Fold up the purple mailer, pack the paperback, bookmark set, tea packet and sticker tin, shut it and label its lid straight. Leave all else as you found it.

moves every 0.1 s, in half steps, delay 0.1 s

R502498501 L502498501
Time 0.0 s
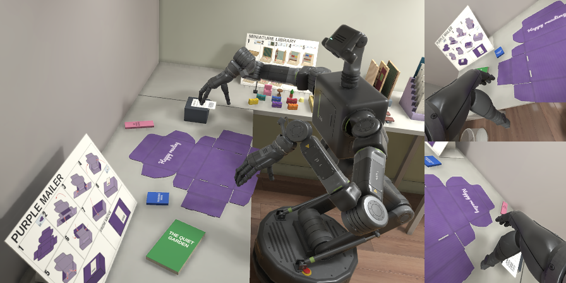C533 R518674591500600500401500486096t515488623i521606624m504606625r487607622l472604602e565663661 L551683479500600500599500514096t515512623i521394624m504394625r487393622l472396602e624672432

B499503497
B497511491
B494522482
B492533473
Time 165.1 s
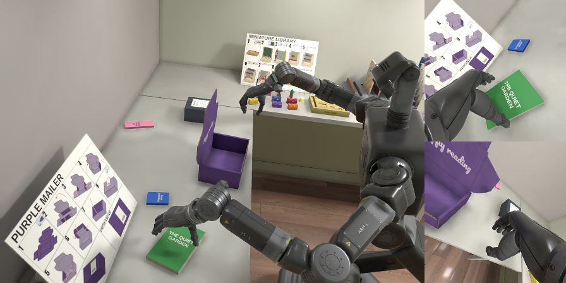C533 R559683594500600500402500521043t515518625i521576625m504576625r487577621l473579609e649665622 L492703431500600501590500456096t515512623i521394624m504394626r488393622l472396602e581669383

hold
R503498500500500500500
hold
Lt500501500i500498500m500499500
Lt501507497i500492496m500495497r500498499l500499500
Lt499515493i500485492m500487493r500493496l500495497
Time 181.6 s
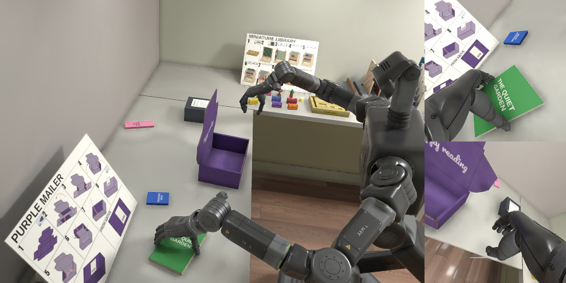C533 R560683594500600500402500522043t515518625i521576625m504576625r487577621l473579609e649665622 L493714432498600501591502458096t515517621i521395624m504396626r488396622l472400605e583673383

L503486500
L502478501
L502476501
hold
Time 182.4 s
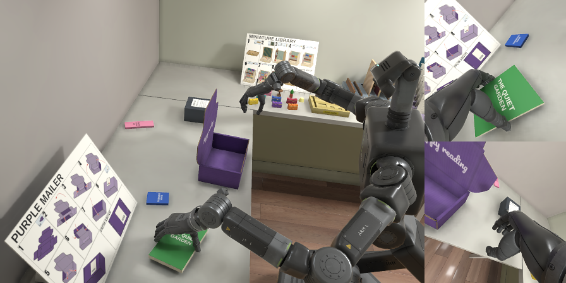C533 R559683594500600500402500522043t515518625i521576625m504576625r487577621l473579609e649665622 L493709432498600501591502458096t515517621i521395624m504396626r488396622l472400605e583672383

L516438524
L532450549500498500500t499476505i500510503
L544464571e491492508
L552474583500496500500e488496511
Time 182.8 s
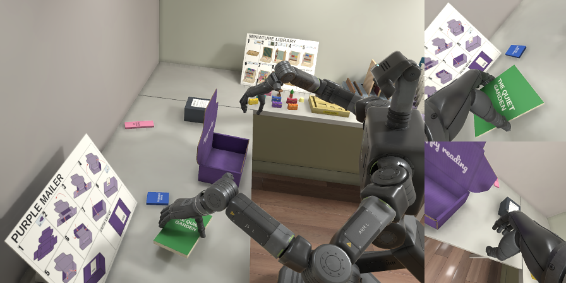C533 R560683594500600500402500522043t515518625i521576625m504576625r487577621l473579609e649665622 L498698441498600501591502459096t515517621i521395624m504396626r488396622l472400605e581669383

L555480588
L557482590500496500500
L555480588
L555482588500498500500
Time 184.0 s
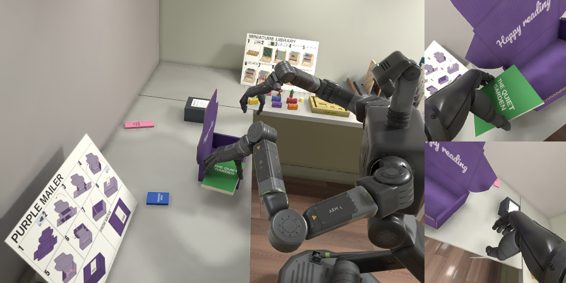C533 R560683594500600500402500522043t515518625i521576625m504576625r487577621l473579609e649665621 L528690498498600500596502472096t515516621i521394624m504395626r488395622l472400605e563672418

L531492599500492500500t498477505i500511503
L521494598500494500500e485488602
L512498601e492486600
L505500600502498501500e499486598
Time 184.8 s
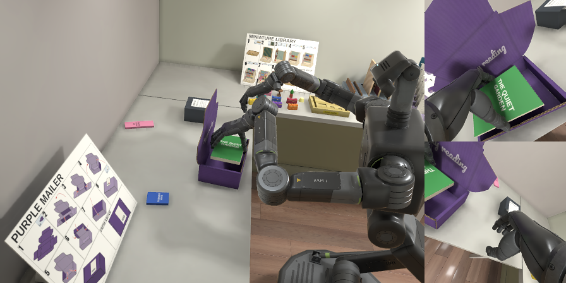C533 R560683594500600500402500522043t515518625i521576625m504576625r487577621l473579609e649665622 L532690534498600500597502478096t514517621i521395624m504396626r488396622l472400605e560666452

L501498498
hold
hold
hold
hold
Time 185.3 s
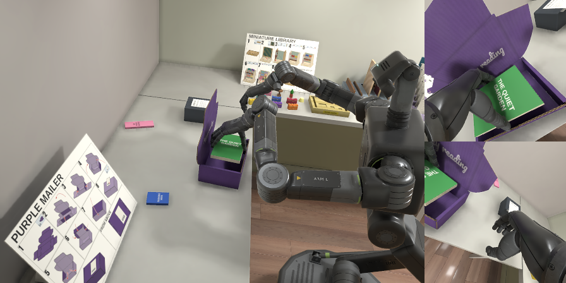C533 R560683594500600500402500522043t515518625i521576625m504576625r487577621l473579609e649665622 L532690535498600501597502478096t515516621i521395624m504396626r488395622l472400605e560665452

L501496496
hold
L501498496
hold
hold
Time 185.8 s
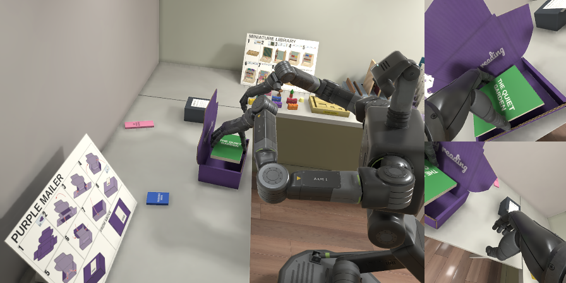C533 R560683594500600500402500522043t515518625i521576625m504576625r487577621l473579609e649665622 L532690534498600501597502478096t515516621i521395624m504396626r488395622l472400605e560666452

hold
L496516499500498500500
L490534502
L492552501
L496558499
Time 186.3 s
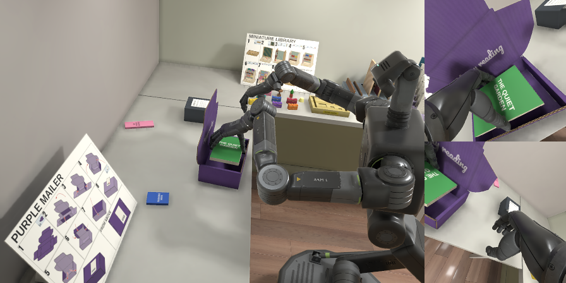C533 R560683594500600500402500522043t515518625i521576625m504576625r487577621l473579609e649665622 L531695535498600501598502478096t515516621i521395624m504396626r488395622l472400605e561669452

L500562497
L503558497
L503550497
L501536498
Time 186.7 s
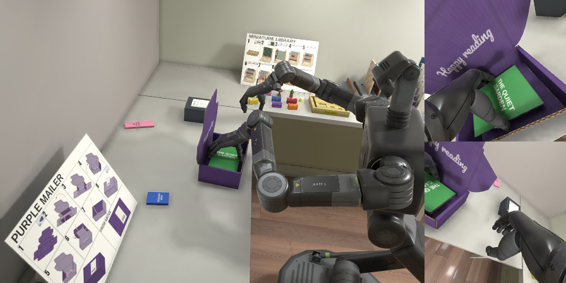C533 R560683594500600500402500522043t515518625i521576625m504576625r487577621l473579609e649665622 L531707535498600500598502478096t515516621i521395624m504396626r488395622l472400605e562676451

L501524498e501506498
L503520497
L501510496
hold
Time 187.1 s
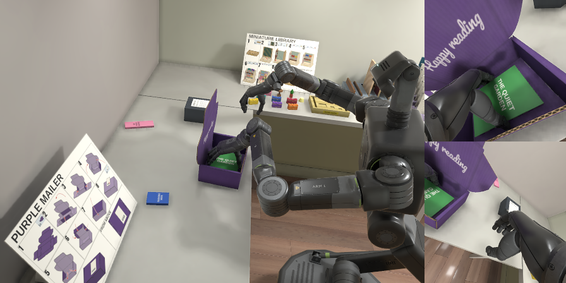C533 R560683594500600500402500522043t515518625i521576625m504576625r487577621l473579609e649665622 L531713535498600501598502478096t515516621i521395624m504396626r488395622l472400605e563677450

hold
L501502498t500483504i500509502m500505500r500502501
Lt500494502i500503501m500502500r500501500
Lt500501500i500499500m500499500r500499500
Lt500501500i500499500m500499500l500498499
Lt500501500i500498499m500498499r500498500l500497498
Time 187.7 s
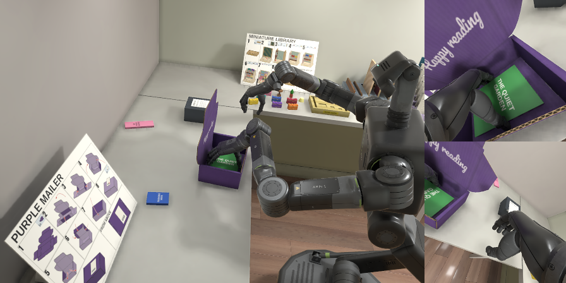C533 R560683594500600500402500522043t515518625i521576625m504576625r487577621l473579609e649665622 L531713535498600501598502478096t515519621i521394624m504395626r488395622l472400605e563677450

Lt500501500i500497499m500497499r500497499l500497498
Lt500504498i500494497m500494497r500494497l500493496
Lt500506496i500494496m500493496r500494497l500491494
Lm500496498r500496498
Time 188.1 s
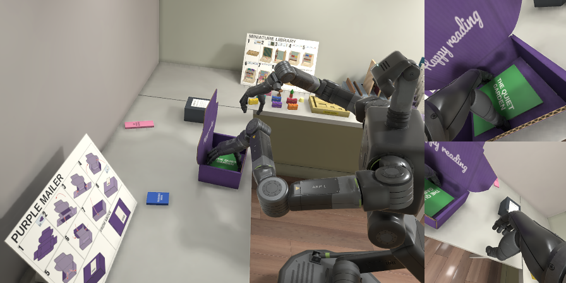C533 R560683594500600500402500522043t515518625i521576625m504576625r487577621l473579609e649665622 L531713535498600500598502479096t515519620i521390622m504391624r488390620l472394601e563677450

Lt500503497l500498498
Lt500504496m500495499l499499499
Lt501504496m500495498
Lt499504497
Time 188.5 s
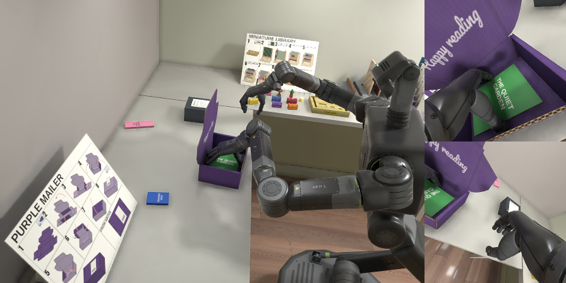C533 R560683594500600500402500522043t515518625i521576625m504576625r487577621l473579609e649665622 L531713535498600500598502478096t515519618i521389622m504390623r487387619l473393600e563677450

L500496497t500504498i500495497m500495498l500498499
Lt501502500i500505502m500497499l499497498
Lt501501501
Lm500498500
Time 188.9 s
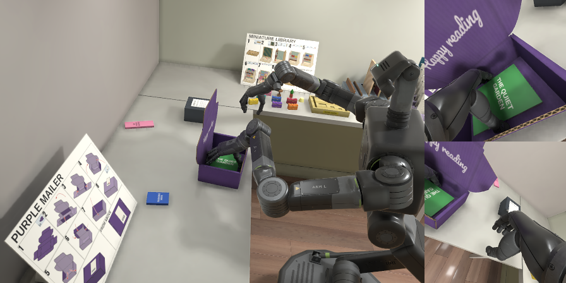C533 R560683594500600500402500522043t515518625i521576625m504576625r487577621l473579609e649665622 L531714535498600501598502478096t515519618i521392623m504390622r487387619l472391599e563677450

L503496497m500499500r500503501l500502501
L505494497t500499500i500503501m500499500r500508503l500507504
L505486497r500508503
L504474498i500503501m500501501r500506502l500504503
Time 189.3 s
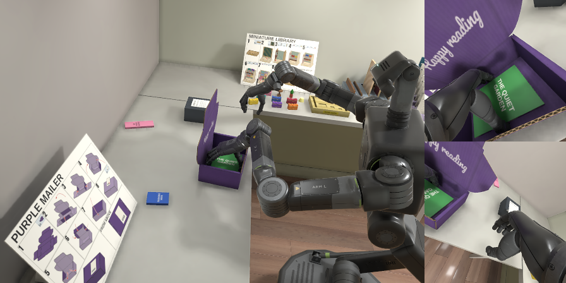C533 R560683594500600500402500522043t515518625i521576625m504576625r487577621l473579609e649665622 L531713535498600501598502478096t515519619i521395624m504390623r488392621l472395602e563677450

L503460497r500505500l500503502
L501452498
L501440498t500500501i500490495m500497498r500490497l501494496
L501430498
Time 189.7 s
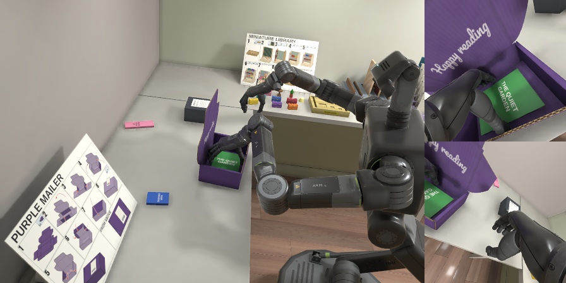C533 R560683594500600500402500522043t515518625i521576625m504576625r487577621l473579609e649665622 L531705534498600501598502478096t515518619i521399626m504391624r488398621l472399604e561673451

L503430497l500493495
L503440497i500496498e493464508
L503462497i501496497
Lm500499500
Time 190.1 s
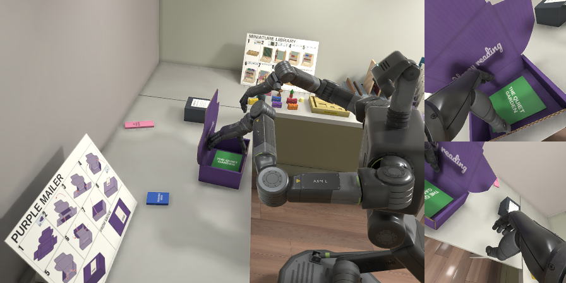C533 R560683594500600500402500522043t515518625i521576625m504576625r487577621l473579609e649665621 L532692534498600501598502478096t515518620i520393624m504388622r488387619l472391598e560666452

hold
hold
hold
L515490483500502500500t500495503i500501500m500505503r500505502l500504503
L523484464500506500500i500501500
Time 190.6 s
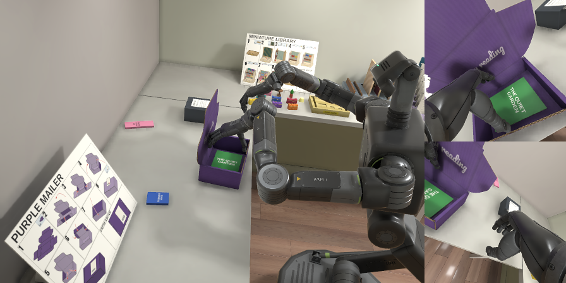C533 R560683594500600500402500522043t515518625i521576625m504576625r487577621l473579609e649665622 L532691534498600500598502478096t515518620i521393624m504388622r488387619l472391598e560666451

L517484435500514500500t500496501m500501500
L501488411500522500500t500498501i500496499m500501501l500502502
L491490391500528500500l500501501
L490492384498530499500l500500501
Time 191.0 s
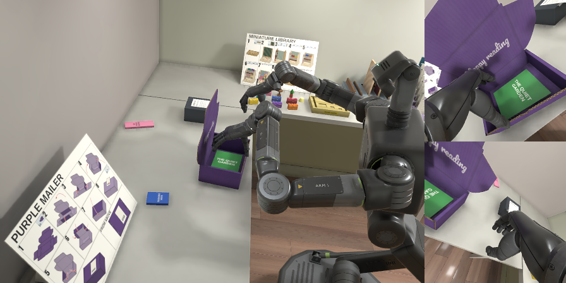C533 R560683594500600500402500522043t515518625i521576625m504576625r487577621l473579609e649665622 L534689520498600501594502467096t515514622i521397625m504391624r488392621l472395602e559668433

L488492383498532499500m500501500e520498368
L490492384498532499500
L488492383500532500500
L490494384501530498500
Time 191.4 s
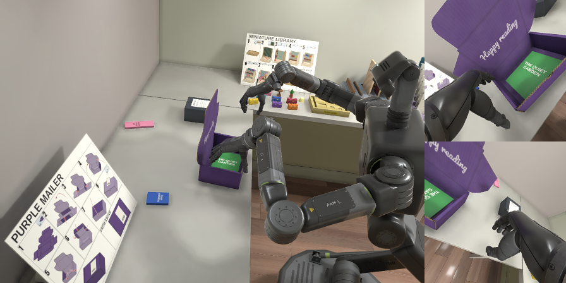C533 R560683594500600500402500522043t515518625i521576625m504576625r487577621l473579609e649665622 L532688496498600500585502447096t515513623i521395624m504393625r488392621l472396603e566668407

L488498383500526497500
L485502383498520499500
L484504385500516500500
L484506385500516500500
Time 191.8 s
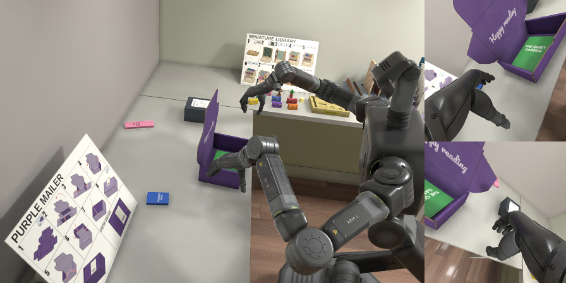C533 R560683594500600500402500522043t515518625i521576625m504576625r487577621l473579609e649665622 L529688473499600501574501433096t515513623i521395624m504393625r488392621l472396603e578666386

L485508383500516500500
L485508383500516500500e567472436
L484508385498516499500e562466445
L484508385498516499500
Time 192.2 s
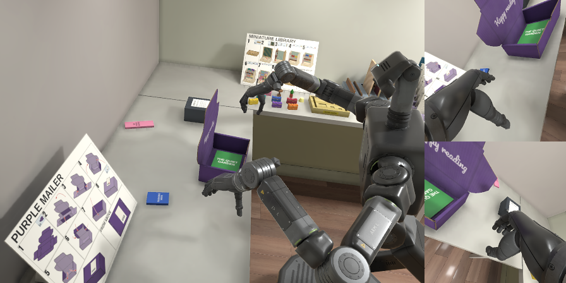C533 R560683594500600500402500522043t515518625i521576625m504576625r487577621l473579609e649665621 L526690449499600501566501425096t515513623i521395624m504393625r488392621l472396603e592660372

L484510385498516499500
L484508385500516500500
L485506386499520502500
L485508386499526502500
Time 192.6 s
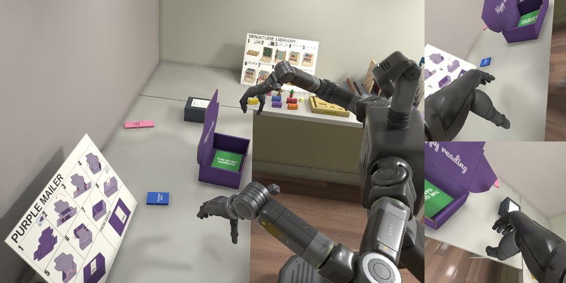C533 R559683594500600500402500522043t515518625i521576625m504576625r487577621l473579609e649665621 L522692426500600501557501418096t515513623i521395624m504393625r488392621l472396603e601656366

L487508387498532499500
L485508386498534499500
L484510388497534500500
L483508389499534502500
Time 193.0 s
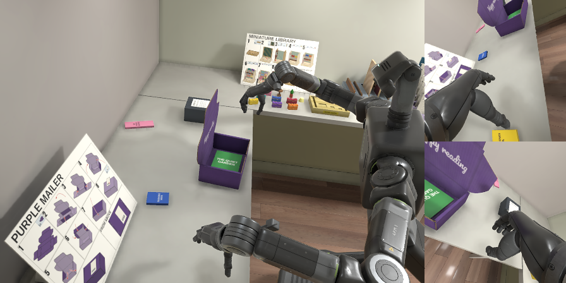C533 R559683594500600500402500522043t515518625i521576625m504576625r487577621l473579609e649665621 L519694402500600501538501408096t515513623i521395624m504393625r488392621l472396603e600657367

L486510397497532500500
L490514414497528500500
L495528445497518500500
L499538477
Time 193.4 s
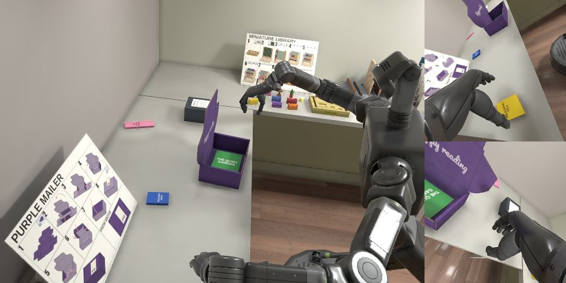C533 R559683594500600500402500522043t515518625i521576625m504576625r487577621l473579609e649665621 L516697382500600501518501402096t515513623i521395624m504393625r488392621l472396603e591660373

L501530493
hold
hold
hold
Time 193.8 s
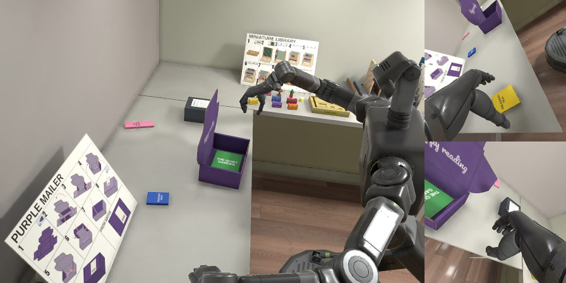C533 R559683594500600500402500522043t515518625i521576625m504576625r487577621l473579609e649665622 L516702380500600500517500401096t515513623i521395624m504393625r488392621l472396603e590662373

hold
L503496503
L503496505
hold
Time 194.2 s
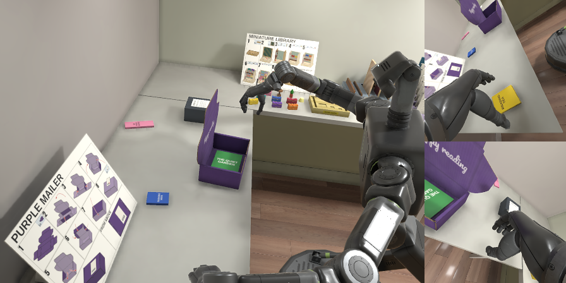C533 R559683594500600500402500522043t515518625i521576625m504576625r487577621l473579609e649665622 L516702381500600500517500401096t515513623i521395624m504393625r488392621l472396603e590661373

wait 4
L502496501i500499500
Lt500499501m500501501r500501501
hold
hold
Ll500499500
